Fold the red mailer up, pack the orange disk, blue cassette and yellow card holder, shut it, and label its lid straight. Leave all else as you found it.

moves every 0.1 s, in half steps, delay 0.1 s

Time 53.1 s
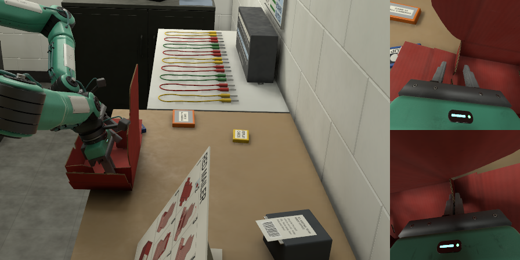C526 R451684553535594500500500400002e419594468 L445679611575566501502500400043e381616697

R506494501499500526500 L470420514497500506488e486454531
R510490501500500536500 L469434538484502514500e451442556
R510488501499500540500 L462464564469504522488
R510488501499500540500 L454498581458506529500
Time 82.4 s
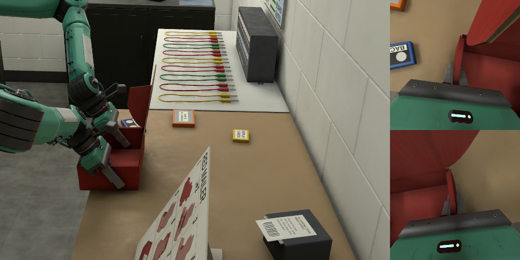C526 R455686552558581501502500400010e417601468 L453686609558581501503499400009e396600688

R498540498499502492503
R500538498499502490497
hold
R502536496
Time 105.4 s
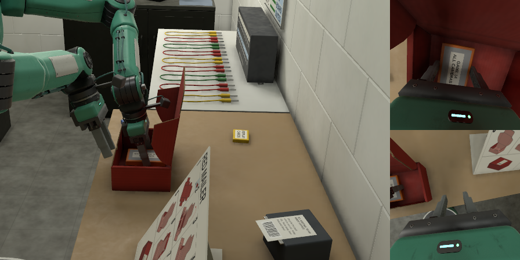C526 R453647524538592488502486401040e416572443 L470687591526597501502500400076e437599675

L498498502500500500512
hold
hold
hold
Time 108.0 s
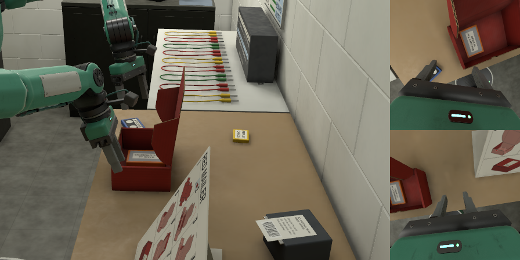C526 R459652518534594500502500400040e406576435 L458654622521597484440500420091e412578714

L479506614500562500500
L482518609500558500500
L485556581502546500500e447518533
L490588545502532500500e489524509
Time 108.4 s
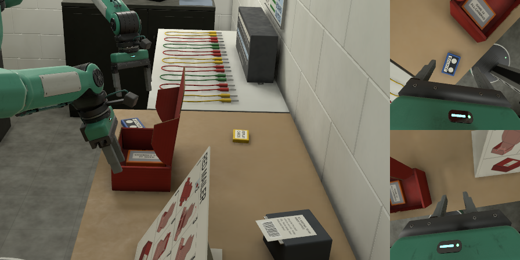C526 R459652518534594500502499400040e406576435 L454660644513596477413500451095e393581728

L496590518500518500500
L499568504500508500500
L498538500
L496510499
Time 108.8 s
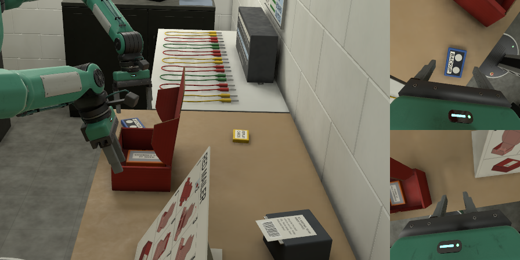C526 R459652518534594500502499400040e406576435 L454676647510597476409499459095e395586728

hold
hold
hold
hold
L498498498
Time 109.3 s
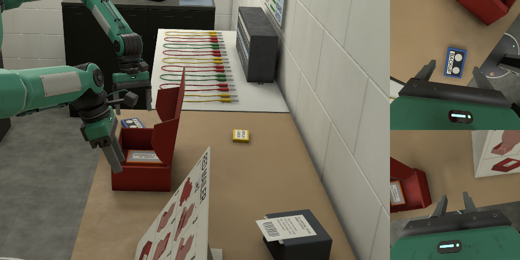C526 R459652518534594500502499400040e406576435 L454676647510597476409500459095e395586728

R498500500 L499498496
hold
hold
hold
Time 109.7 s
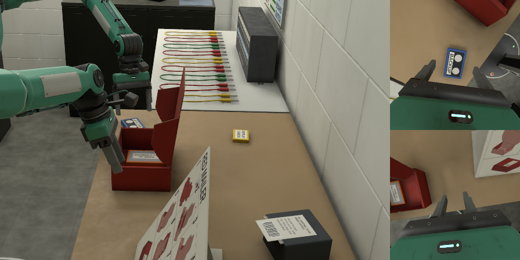C526 R459653518534594500502499400040e406577435 L454676646510597476409500459095e395586727

L498514500
L498530500500502500500
L498538498
L498538498
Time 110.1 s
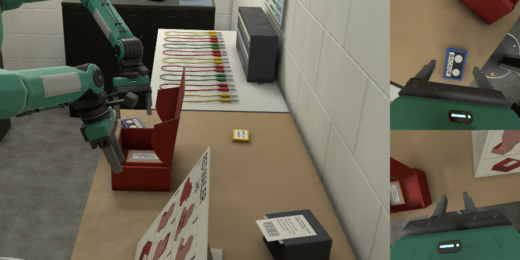C526 R459652518534594500502499400040e406577435 L454682646510597476408499460095e397589726

L498536500
L498532500
L496518498
hold
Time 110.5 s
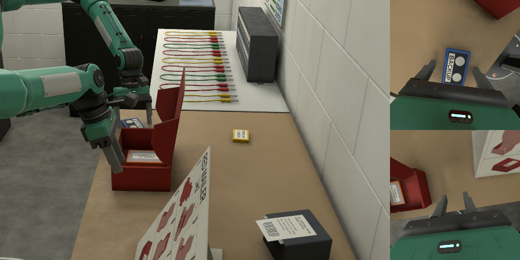C526 R459652518534594500502499400040e406577435 L454689646510597476408500460095e398592725

L498498500
L500498502500500498497
hold
L498498500500500500497
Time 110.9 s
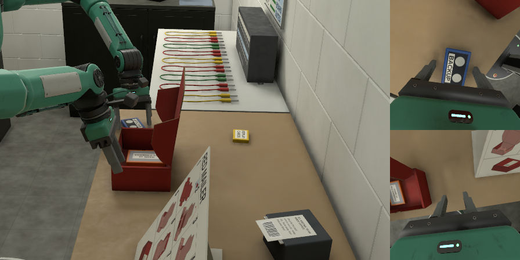C526 R459652518534594500502499400040e406577435 L454689646511597476408500460092e398592725

L498498500500500500497
L498498500500500500497
L498498500500500500497
L498498500500500500497
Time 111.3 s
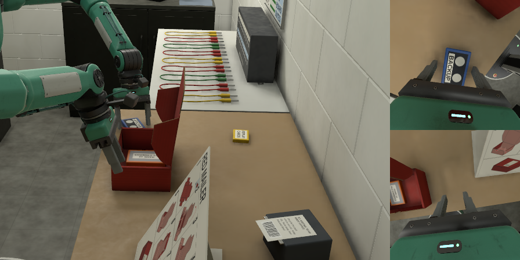C526 R459652518534594500502499400040e406577435 L454689646510597476408500460086e398592725

L498498500500500500497
L498498500500500500497
L498500500500500500497
L498500500500500500497
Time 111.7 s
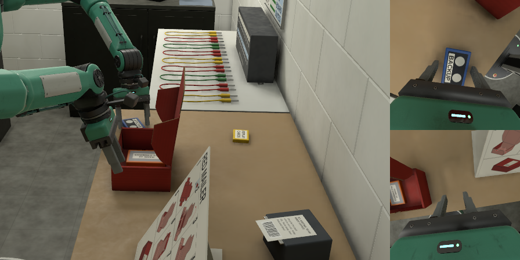C526 R459652518534594500502499400040e406577435 L454689646510597476408500460080e398592725

L498498500500500500497
L498498500500500500497
L498498500500500500497
L498498500500500500497
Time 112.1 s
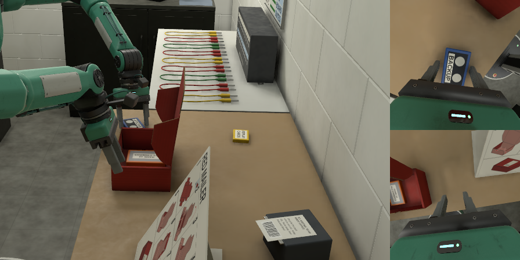C526 R459652518534594500502499400040e406577435 L454689646510597476408500460074e398592725

L498498500500500498497
L498498500500500498497
L498498500500500500497
L498498500500500500497
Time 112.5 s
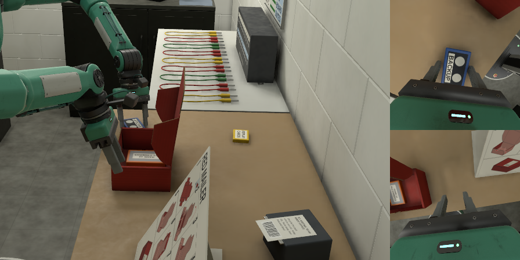C526 R459652518534594500502499400040e406577435 L454689646511597476408500460068e398592725

L498498500500500500497
L498498500500500500497
hold
L498498500500500500497
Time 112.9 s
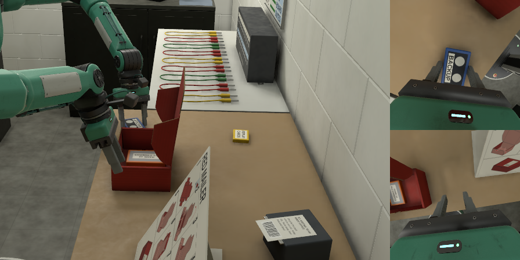C526 R459652518534594500502499400040e406577435 L454689646510597476408500460064e398592725

hold
L498498500500500500497
hold
L498498500500500500497
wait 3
L498496500500500500497e506492497
L498480500
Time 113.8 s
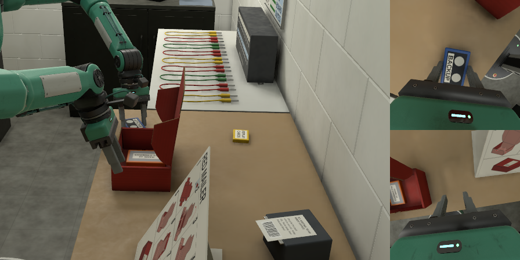C526 R459652518534594500502499400040e406577435 L454689646510597476408500460060e398592725

L498460498
L498444500
L498436500
L498438500
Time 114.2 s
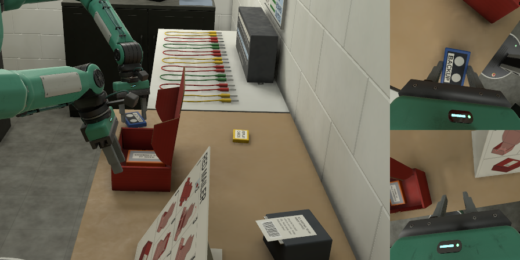C526 R459652518534594500502499400040e406577435 L454679646510597476408500460060e396587727

L498452500
L498474500
L500490500
hold
